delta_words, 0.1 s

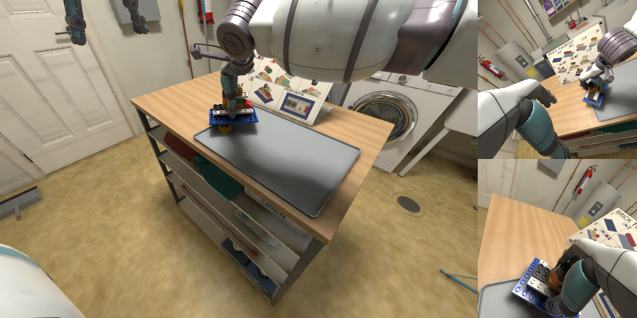R -24 280 550, 1 100 0, -10 1 99, 59, tips 22 18 153, 30 97 154, 6 97 154. L -267 62 466, 0 100 0, -48 0 -88, 119, tips 21 14 152, 30 -130 154, 6 -130 154. Camera 362, 0 69 73, 100 0 0

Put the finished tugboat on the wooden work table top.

R left 22 away 19 ccw 9 close 15t501512499i500492499m500496499 L right 0 tipaway 0
